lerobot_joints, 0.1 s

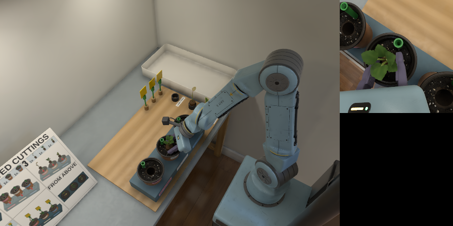R joints 24 11 31 142 106 25 26, 453 111 913, 52 47 -72, 69 -72 3, 37. Torso joints 412. Base. Camera 114 556 1797, 37 -50 -78, -83 -55 -4
{"j1.pos": 24.4, "j2.pos": 11.2, "j3.pos": 31.3, "j4.pos": 141.9, "j5.pos": 106.2, "j6.pos": 24.5, "j7.pos": 26.4, "grip.pos": 51, "t1.pos": 412.4, "forward.pos": 0.0, "left.pos": 0.0, "turn_left.pos": 0.0}

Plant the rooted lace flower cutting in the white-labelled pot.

{"j1.pos": 26.0, "j2.pos": 10.0, "j3.pos": 31.7, "j4.pos": 142.0, "j5.pos": 102.1, "j6.pos": 25.2, "j7.pos": 29.8, "grip.pos": 50, "t1.pos": 412.5, "forward.pos": 0.0, "left.pos": 0.0, "turn_left.pos": 0.0}
